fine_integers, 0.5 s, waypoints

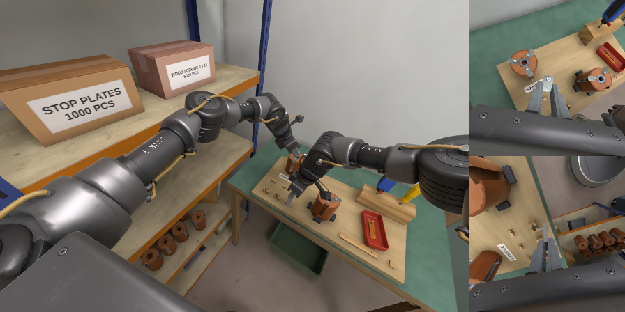R 603 -7 151, 6 16 -98, -94 33 0, 5. L 761 33 241, 34 -45 -82, -80 -61 0, 15. Base. Camera 126 35 739, 68 31 -67, 41 -91 0
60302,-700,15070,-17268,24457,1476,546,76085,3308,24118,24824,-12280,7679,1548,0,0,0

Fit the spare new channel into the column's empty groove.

60849,-2748,17793,-10830,27732,912,0,76103,3320,24106,24826,-12281,7676,2,4,0,2
